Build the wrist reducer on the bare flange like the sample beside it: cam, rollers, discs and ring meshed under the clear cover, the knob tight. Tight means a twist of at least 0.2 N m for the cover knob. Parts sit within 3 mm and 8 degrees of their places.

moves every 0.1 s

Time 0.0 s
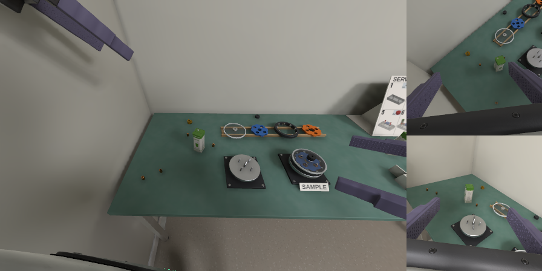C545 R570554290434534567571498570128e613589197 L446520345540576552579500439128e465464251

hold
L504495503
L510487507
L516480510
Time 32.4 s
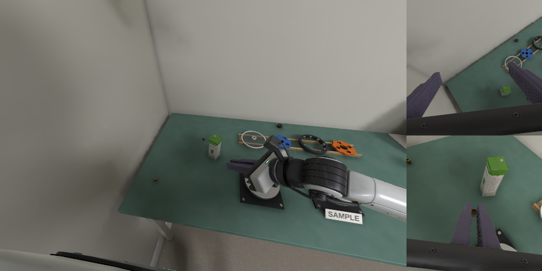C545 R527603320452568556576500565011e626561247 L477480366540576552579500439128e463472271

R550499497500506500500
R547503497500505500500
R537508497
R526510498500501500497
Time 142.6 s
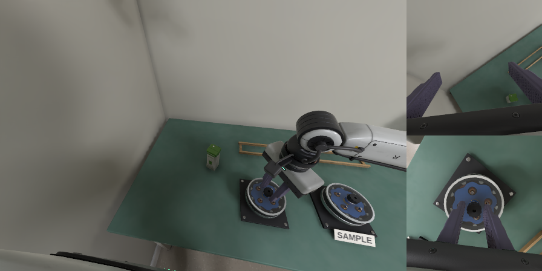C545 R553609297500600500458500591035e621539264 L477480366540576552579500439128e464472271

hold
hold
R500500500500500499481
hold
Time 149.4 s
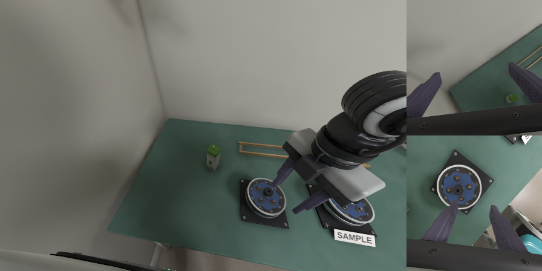C545 R554588286500600500533501406060e624532259 L477480366540576552579500439128e464472271

done
